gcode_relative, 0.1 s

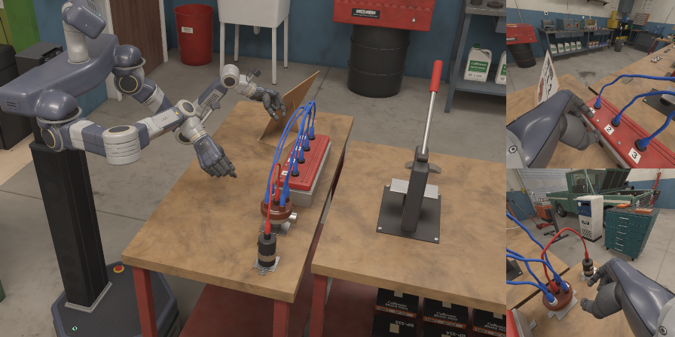R 572 -77 216, 58 26 -77, 42 -91 0, 14, tips 15 27 124, 16 67 126, 6 44 74, -10 40 66, -22 39 59. L 616 344 211, 58 -27 -76, -42 -91 0, 14, tips 15 -27 124, 15 -67 126, 6 -44 74, -10 -40 66, -22 -39 59. Base. Camera 1040 -1425 1137, -24 81 -54, 96 29 1

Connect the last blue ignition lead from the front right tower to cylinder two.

T1 G91 G1 X-11.1 Y2.5 Z9.4
T2 G91 G1 X-11.5 Y-2.9 Z8.9
